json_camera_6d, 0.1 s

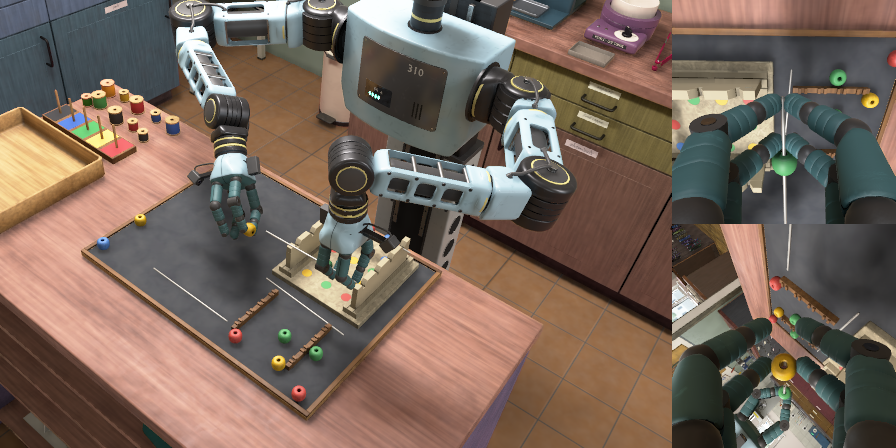R -174 8 1202, 13 97 -21, 35 16 92, 17, tips 19 -17 131, 19 16 131, -19 17 131, -19 -17 132. L 14 84 1114, -3 76 65, -60 50 -62, 0, tips 19 7 131, 19 -9 131, -19 -8 131, -19 7 131. Base. Camera 949, 8 -74 -67
{"right": {"position": [-0.174, 0.008, 1.202], "rotation": [-0.928, 0.194, 0.318, 0.349, 0.155, 0.924], "gripper": 0.017, "thumb": [0.019, -0.017, 0.131], "index": [0.019, 0.016, 0.131], "middle": [-0.019, 0.017, 0.131], "ring": [-0.019, -0.017, 0.132]}, "left": {"position": [0.014, 0.084, 1.114], "rotation": [0.799, 0.411, -0.440, -0.601, 0.502, -0.622], "gripper": 0.000, "thumb": [0.019, 0.007, 0.131], "index": [0.019, -0.009, 0.131], "middle": [-0.019, -0.008, 0.131], "ring": [-0.019, 0.007, 0.131]}, "base": [0.000, 0.000, 0.000]}

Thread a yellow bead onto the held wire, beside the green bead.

{"right": {"position": [-0.168, 0.004, 1.201], "rotation": [-0.928, 0.194, 0.318, 0.349, 0.156, 0.924], "gripper": 0.017, "thumb": [0.019, -0.016, 0.132], "index": [0.019, 0.017, 0.131], "middle": [-0.019, 0.010, 0.129], "ring": [-0.019, -0.009, 0.129]}, "left": {"position": [0.014, 0.084, 1.114], "rotation": [0.799, 0.411, -0.439, -0.601, 0.502, -0.622], "gripper": 0.000, "thumb": [0.019, 0.003, 0.129], "index": [0.019, -0.003, 0.128], "middle": [-0.019, -0.002, 0.129], "ring": [-0.019, 0.002, 0.128]}, "base": [0.000, 0.000, 0.000]}
